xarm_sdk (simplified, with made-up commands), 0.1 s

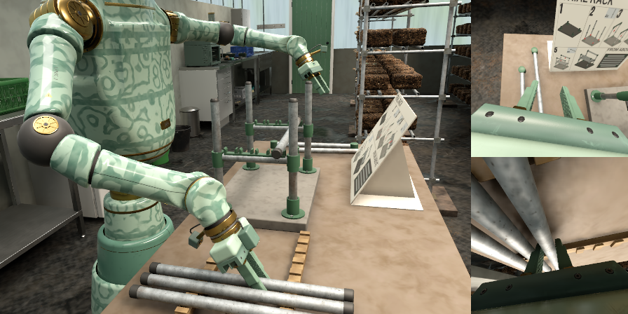R 514 -375 26, 54 0 -84, 0 100 0, 23. L 560 537 265, 56 -15 -81, -26 -97 0, 44. Base. Camera 662 -987 483, -28 91 -30, 96 28 -4
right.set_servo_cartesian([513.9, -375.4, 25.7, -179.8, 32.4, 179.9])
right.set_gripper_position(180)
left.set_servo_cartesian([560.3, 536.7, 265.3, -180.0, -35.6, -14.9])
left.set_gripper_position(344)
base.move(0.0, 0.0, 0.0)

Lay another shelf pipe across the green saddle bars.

right.set_servo_cartesian([513.7, -374.9, 25.2, -179.8, 32.4, 179.9])
right.set_gripper_position(2)
left.set_servo_cartesian([560.3, 536.8, 265.2, -180.0, -35.6, -14.9])
